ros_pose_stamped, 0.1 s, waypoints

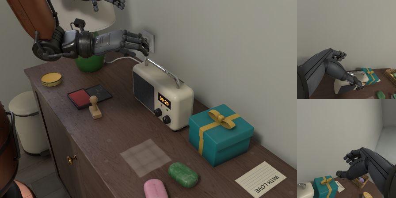R 517 -302 343, 79 -13 -60, 35 -71 62, 39, tips 13 13 105, 18 65 105, 3 65 105, -10 66 102. L 585 -28 369, 7 -92 -39, -100 -8 1, 81, tips 13 10 103, 18 -89 104, 3 -89 105, -11 -90 102. Camera 140 -912 700, 45 68 -58, 83 -56 -2
right_pose: {position: {x: 0.5175, y: -0.3022, z: 0.3429}, orientation: {x: 0.838, y: 0.311, z: 0.390, w: 0.222}}
right_gripper: {position: 0.0391}
right_thumb: {thumb_x: 0.0126, thumb_y: 0.0135, thumb_z: 0.1046}
right_index: {index_x: 0.0177, index_y: 0.0653, index_z: 0.1051}
right_middle: {middle_x: 0.0034, middle_y: 0.0651, middle_z: 0.1049}
right_ring: {ring_x: -0.0105, ring_y: 0.0656, ring_z: 0.1024}
left_pose: {position: {x: 0.5852, y: -0.0282, z: 0.3691}, orientation: {x: 0.614, y: -0.562, z: 0.406, w: 0.378}}
left_gripper: {position: 0.0806}
left_thumb: {thumb_x: 0.0126, thumb_y: 0.0103, thumb_z: 0.1033}
left_index: {index_x: 0.0178, index_y: -0.0890, index_z: 0.1043}
left_middle: {middle_x: 0.0033, middle_y: -0.0895, middle_z: 0.1053}
left_ring: {ring_x: -0.0106, ring_y: -0.0901, ring_z: 0.1021}

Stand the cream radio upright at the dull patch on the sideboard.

right_pose: {position: {x: 0.5460, y: -0.2749, z: 0.3187}, orientation: {x: 0.811, y: 0.419, z: 0.347, w: 0.214}}
right_gripper: {position: 0.0386}
right_thumb: {thumb_x: 0.0131, thumb_y: 0.0136, thumb_z: 0.1040}
right_index: {index_x: 0.0176, index_y: 0.0650, index_z: 0.1060}
right_ring: {ring_x: -0.0105, ring_y: 0.0650, ring_z: 0.1024}
left_pose: {position: {x: 0.5856, y: -0.0281, z: 0.3690}, orientation: {x: 0.614, y: -0.562, z: 0.406, w: 0.378}}
